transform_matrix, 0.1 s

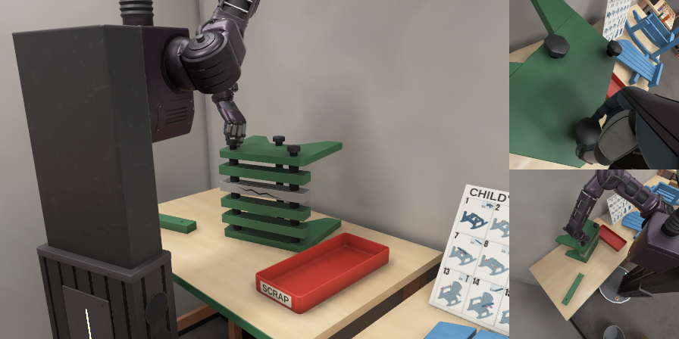R 424 28 1045, 7 25 -97, -24 -94 -26, 21, tips 13 16 105, 12 63 106, 5 37 62, -8 34 56, -18 33 50. Base. Camera -635 -665 1290, 83 49 -26, 50 -87 -4
matrix: 0.967 -0.245 0.065 0.424 -0.253 -0.935 0.248 0.028 0.000 -0.256 -0.967 1.045; gripper: 0.021; thumb: 0.013 0.016 0.105; index: 0.012 0.063 0.106; middle: 0.005 0.037 0.062; ring: -0.008 0.034 0.056; little: -0.018 0.033 0.050
base: 0.000 0.000 0.000

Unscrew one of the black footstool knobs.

matrix: 0.986 -0.163 0.043 0.424 -0.168 -0.953 0.253 0.029 -0.001 -0.257 -0.966 1.045; gripper: 0.005; thumb: 0.013 0.017 0.105; index: 0.012 0.060 0.106; middle: 0.005 0.037 0.061; ring: -0.008 0.034 0.055
